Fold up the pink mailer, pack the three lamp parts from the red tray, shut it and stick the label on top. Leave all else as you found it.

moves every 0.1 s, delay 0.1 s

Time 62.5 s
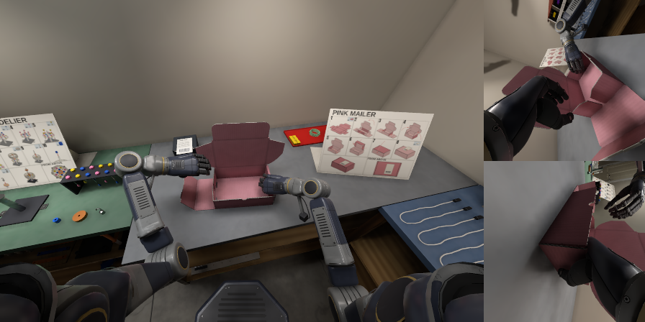C547 R533648350498574567400501496004t514538623i520556625m504557624r488558621l472557609e570631249 L461619346536583544407538504033t515477625i521429626m504429626r487429622l473427609e449625275 E500547

L476490494489504488500t500502500i500498500m500498500r500498500l500498500e465494507
L478495495489504489500t500506500i500495500m500494500r500494500l500494500e463494501
L481500497489504489500t500502500i500498500m500498500r500498500l500498500e466494499
L484507500491504490500t500506500i500494500m500494500r500494500l500494500e474494499
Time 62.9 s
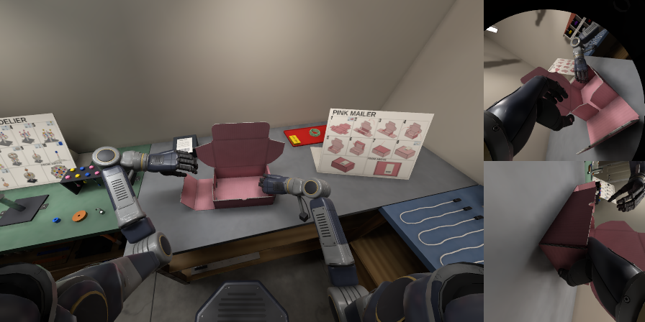C547 R533648350498574567400501496004t514538623i520556625m504557624r488558621l472558609e570631249 L452615343551581528415552503039t515480625i521426626m504426626r487425622l473423609e438623277 E500547

L487512502492503491500t500502500i500498500m500498500r500498500l500498500e480494500
L490517504492503492500t500507500i500494500m500494500r500494500l500496500e485494501
L491521505493503492500t500503500i500498500m500498500r500498500e487493504
L492523506493503492500t501507500i500494500m500494500r500494500l500493500e487492505
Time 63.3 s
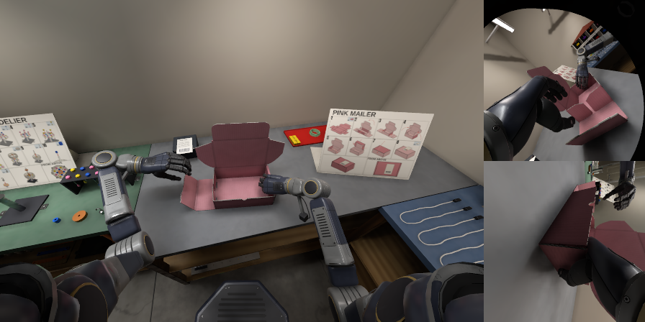C547 R533648350498574567400501496004t514538623i520556625m504557624r488558621l472558609e570631249 L446622343565575512425566499051t514486625i521420626m504420626r487419622l473418609e427619277 E500547

L494521506493503493500e487490507
L497513503496501496500e492493505
L500504500499500499500e497498501
hold
